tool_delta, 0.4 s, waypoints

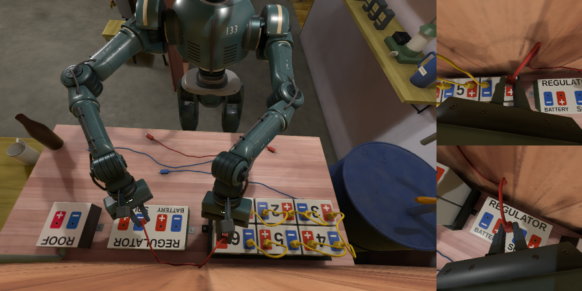R -191 636 98, 21 87 -44, -81 -10 -58, 17. L 50 556 47, 2 83 -56, -95 18 24, 17. Base. Camera 836, 5 87 49, 100 -6 0

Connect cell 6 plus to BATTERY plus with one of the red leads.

R487472550502518516483 L473511546498511472483
